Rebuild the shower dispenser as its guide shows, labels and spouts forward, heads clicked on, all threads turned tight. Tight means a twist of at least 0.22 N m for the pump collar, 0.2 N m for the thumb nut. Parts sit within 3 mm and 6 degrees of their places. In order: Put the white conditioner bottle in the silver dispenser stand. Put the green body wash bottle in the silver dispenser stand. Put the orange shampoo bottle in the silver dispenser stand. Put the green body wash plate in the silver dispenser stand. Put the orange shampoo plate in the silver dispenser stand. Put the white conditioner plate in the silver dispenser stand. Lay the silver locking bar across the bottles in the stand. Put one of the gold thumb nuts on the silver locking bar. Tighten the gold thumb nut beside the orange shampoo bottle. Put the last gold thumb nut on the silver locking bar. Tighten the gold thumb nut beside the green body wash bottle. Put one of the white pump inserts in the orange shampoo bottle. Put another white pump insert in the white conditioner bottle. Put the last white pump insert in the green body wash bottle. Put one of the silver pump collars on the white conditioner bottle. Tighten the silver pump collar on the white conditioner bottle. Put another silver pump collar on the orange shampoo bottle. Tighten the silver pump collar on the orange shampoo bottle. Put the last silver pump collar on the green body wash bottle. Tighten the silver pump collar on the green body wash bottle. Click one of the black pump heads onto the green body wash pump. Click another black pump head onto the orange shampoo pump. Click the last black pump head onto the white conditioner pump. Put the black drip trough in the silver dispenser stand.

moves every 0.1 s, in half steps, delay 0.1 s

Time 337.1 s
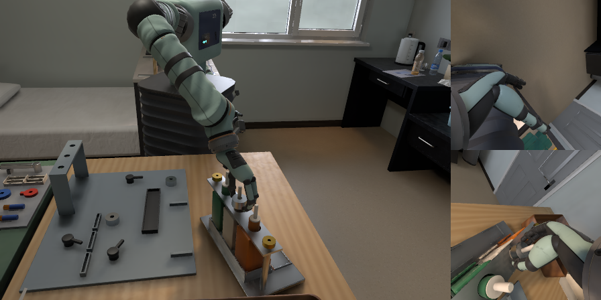C528 R513608391500600500557500418038t513514604i520565606m506565605e455525453 L527665627553510416483404478081t513510603i518411604m503410605e456586685

hold
hold
R500496504
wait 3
Rt500505500i500494500m500495500
Rt500509500
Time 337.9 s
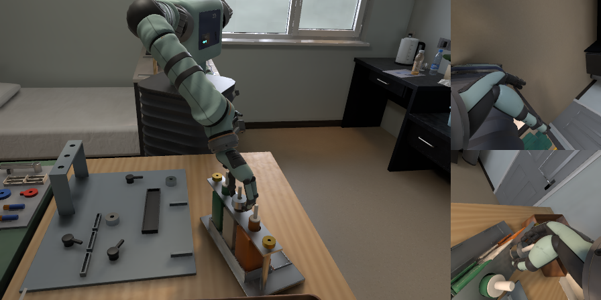C528 R513608392500600500557500418038t513514604i520565606m506565605e455525453 L527665627553510416483404478081t513510603i518411604m503410605e456586685

Rt500504500i500494500m500495500
Rt499500500i500494500m500495500
Rt500511497i499493498m500494498
Rt502525492i498488496m499489496
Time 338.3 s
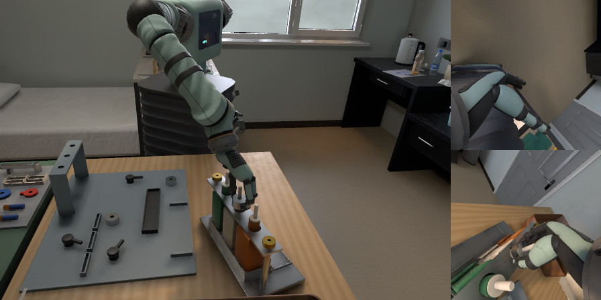C528 R513608392500600500557500418029t513517605i521558606m506559606e455525453 L527665627553510416483404478081t513510603i518411604m503410605e456586685

Rt504536485i498484494m499485493
hold
R499496503500512500500t504535485i498483494m500484493
R499496503500534500500t504534486
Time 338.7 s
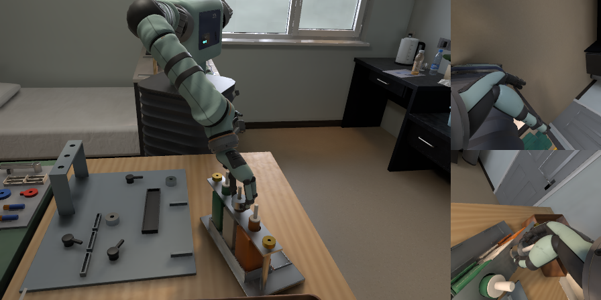C528 R513609392500600500556500417025t513520604i521557605m505559605e455525453 L527665627553510416483404478081t513510603i518411604m503410605e456586685

R501496502500550500500m499483493
R501496502498556501500
R501496502498544501500t507532487i496485495m498483493
Rt509530488m499484494
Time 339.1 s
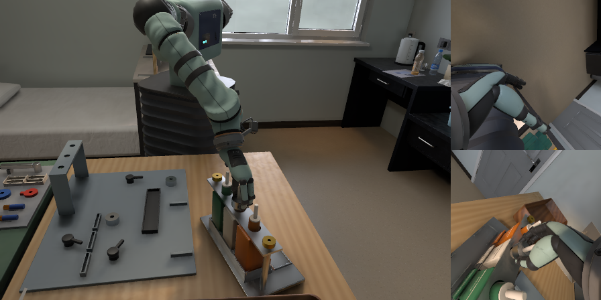C528 R513609392500600500524500403024t508521604i522556605m505559605e460523454 L527665627553510416483404478081t513510603i518411604m503410605e456586685

R498496501500506500500i496486496
hold
Rt511529489
R498496501500514500500
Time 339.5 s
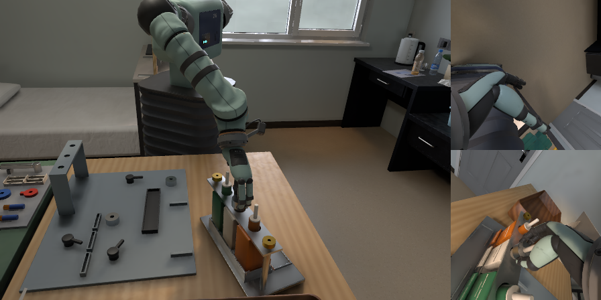C528 R513609392500600500519500402025t508521604i521557605m505560605e461523454 L527665627553510416483404478081t513510603i518411604m503410605e456586685

R498496501500538500500
R498496501500542500500t511528490i497486496m500485495
Rt512527490
R498496501501508502500i497487496
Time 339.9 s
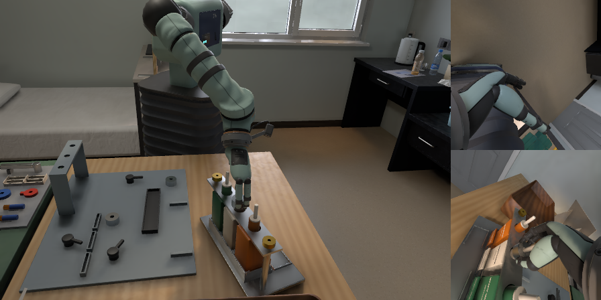C528 R513608392500600500498500400025t507521604i521556605m506560605e464524454 L527665627553510416483404478081t513510603i518411604m503410605e456586685

Rt514526491
R497496502500502500500t514525491i497488496m498486495
Rt515525492
Rt515524492
